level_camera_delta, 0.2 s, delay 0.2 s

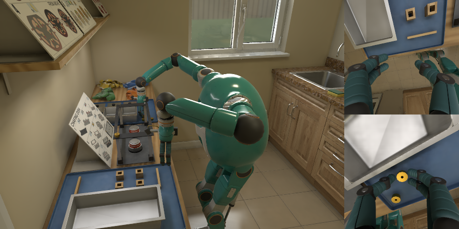R -214 743 1556, 0 100 -1, 30 1 95, 26, tips 0 -22 146, 12 21 146, -12 21 147. L -27 576 811, 0 100 -1, 10 1 100, 57, tips 0 38 145, 12 -37 147, -12 -37 147. Base. Camera 775, -1 43 90, 100 1 0

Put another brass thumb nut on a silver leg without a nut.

R500506500500500500496t500504500i500496500m500496500 L500500500500500500501t500500500i500499500m500500500 B500500500
